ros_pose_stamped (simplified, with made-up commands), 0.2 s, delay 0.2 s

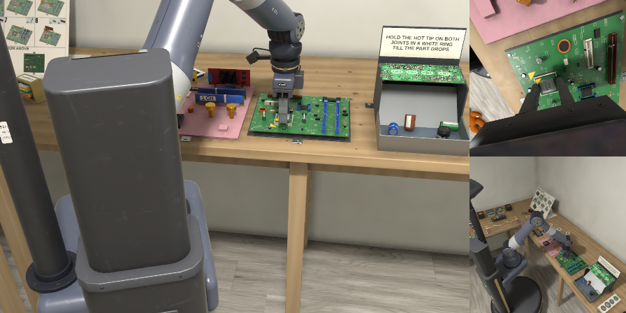R 396 -349 834, 0 0 -100, 94 -34 0, 36. Base. Camera -712 -55 1469, 82 -12 -55, -17 -98 -3
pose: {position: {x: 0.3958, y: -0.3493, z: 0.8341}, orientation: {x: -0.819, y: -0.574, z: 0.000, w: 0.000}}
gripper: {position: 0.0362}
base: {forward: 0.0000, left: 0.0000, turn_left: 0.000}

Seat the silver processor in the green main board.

pose: {position: {x: 0.3956, y: -0.3499, z: 0.8279}, orientation: {x: -0.819, y: -0.574, z: 0.000, w: 0.000}}
gripper: {position: 0.0264}
base: {forward: 0.0001, left: 0.0000, turn_left: 0.000}
